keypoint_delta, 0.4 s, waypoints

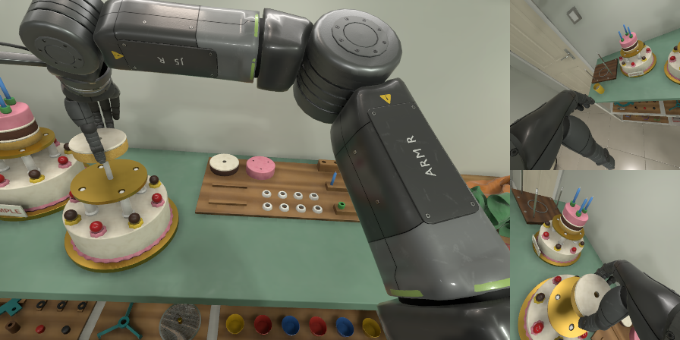R -264 248 388, 0 100 0, -52 0 85, 79, tips 15 1 125, 21 94 126, 4 95 125, -13 90 121, -28 105 102. L -530 120 24, 0 100 0, 57 0 -82, 96, tips 15 12 123, 21 -106 124, 4 -106 125, -13 -107 122, -28 -104 102. Base. Head -35 30. Camera 476, 5 59 80, 100 -8 0

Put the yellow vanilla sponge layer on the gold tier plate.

R500504498493499512508499487t500517500i500491501m500493500r500498500l500500500 L500500500 B500500500
